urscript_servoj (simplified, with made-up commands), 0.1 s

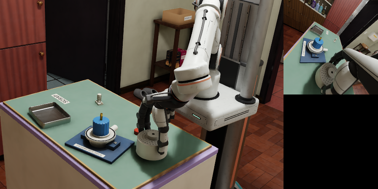R joints -38 38 73 -65 122 102, 561 260 76, 0 -1 -100, -23 -97 1, 91, tips 21 8 177, 33 121 178, 9 121 178, -14 60 80, -31 60 72. Torso joints 460. Base. Camera 1233 981 671, -59 -69 -42, -78 62 8
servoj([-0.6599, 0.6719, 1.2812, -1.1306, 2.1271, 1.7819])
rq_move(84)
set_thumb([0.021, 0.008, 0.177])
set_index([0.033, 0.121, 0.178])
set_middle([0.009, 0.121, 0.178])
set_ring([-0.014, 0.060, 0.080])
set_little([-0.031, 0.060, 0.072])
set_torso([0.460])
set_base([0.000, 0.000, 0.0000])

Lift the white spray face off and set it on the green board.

servoj([-0.6576, 0.6831, 1.3009, -1.0964, 2.0752, 1.8168])
rq_move(111)
set_thumb([0.022, 0.024, 0.177])
set_index([0.033, 0.113, 0.178])
set_middle([0.009, 0.113, 0.177])
set_ring([-0.015, 0.060, 0.080])
set_base([0.000, 0.000, 0.0001])
